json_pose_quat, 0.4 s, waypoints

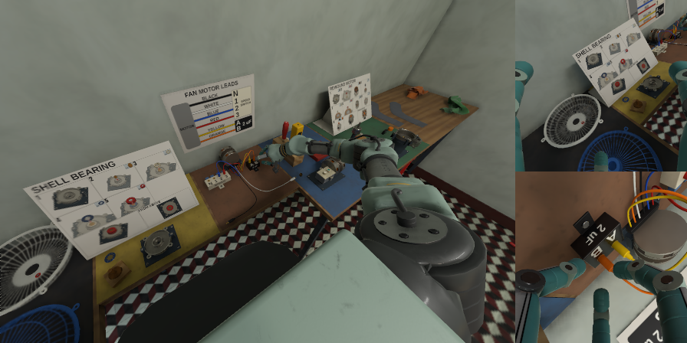R 628 -411 67, 68 34 -65, 57 31 76, 32, tips 0 -27 149, 19 12 147, -19 11 147. L 283 510 375, 80 -54 -25, -50 -84 21, 142, tips 0 82 147, 71 -41 147, -71 -41 147. Base. Head -33 48. Camera 90 -42 676, 57 -37 -74, -54 -84 0
{"right": {"position": [0.628, -0.411, 0.067], "rotation": [0.224, 0.467, 0.779, 0.354], "gripper": 0.032, "thumb": [0.000, -0.027, 0.149], "index": [0.019, 0.012, 0.147], "middle": [-0.019, 0.011, 0.147]}, "left": {"position": [0.283, 0.510, 0.375], "rotation": [0.241, 0.777, -0.150, 0.562], "gripper": 0.142, "thumb": [0.000, 0.082, 0.147], "index": [0.071, -0.041, 0.147], "middle": [-0.071, -0.041, 0.147]}, "base": [0.000, 0.000, 0.000], "head": [-0.572, 0.829]}

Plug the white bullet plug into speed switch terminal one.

{"right": {"position": [0.558, -0.441, 0.092], "rotation": [0.172, 0.360, 0.903, 0.160], "gripper": 0.028, "thumb": [0.000, -0.022, 0.147], "index": [0.019, 0.011, 0.147], "middle": [-0.019, 0.012, 0.147]}, "left": {"position": [0.283, 0.509, 0.376], "rotation": [0.240, 0.777, -0.150, 0.562]}, "head": [-0.570, 0.829]}
